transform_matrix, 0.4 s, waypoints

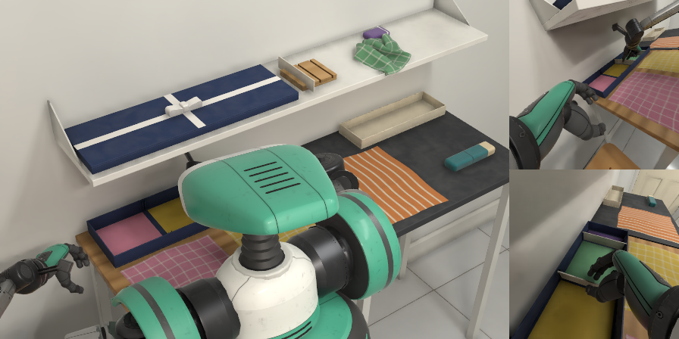R 675 -257 823, 48 3 -88, -1 -100 -5, 16, tips 15 31 125, 24 62 126, 6 62 125, -10 41 63, -22 39 59. L 499 179 905, 0 -47 -88, -82 50 -27, 50, tips 15 -14 124, 24 -79 125, 6 -79 125, -10 -40 66, -22 -39 59. Base. Camera -730 531 2119, 67 -44 -60, -55 -83 0
right matrix: 0.877 -0.014 0.480 0.675 -0.034 -0.999 0.033 -0.257 0.479 -0.045 -0.876 0.823; gripper: 0.016; thumb: 0.015 0.031 0.125; index: 0.024 0.062 0.126; middle: 0.006 0.062 0.125; ring: -0.010 0.041 0.063; little: -0.022 0.039 0.059
left matrix: -0.565 -0.825 0.003 0.499 -0.728 0.497 -0.471 0.179 0.387 -0.269 -0.882 0.905; gripper: 0.050; thumb: 0.015 -0.014 0.124; index: 0.024 -0.079 0.125; middle: 0.006 -0.079 0.125; ring: -0.010 -0.040 0.066; little: -0.022 -0.039 0.059
base: 0.000 0.000 0.000

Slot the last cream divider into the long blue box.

right matrix: 0.883 0.006 0.469 0.548 0.000 -1.000 0.014 -0.287 0.469 -0.012 -0.883 0.870; gripper: 0.017; ring: -0.010 0.040 0.065; little: -0.022 0.040 0.059
left matrix: -0.565 -0.825 0.003 0.499 -0.728 0.497 -0.471 0.179 0.387 -0.268 -0.882 0.905; little: -0.021 -0.039 0.059
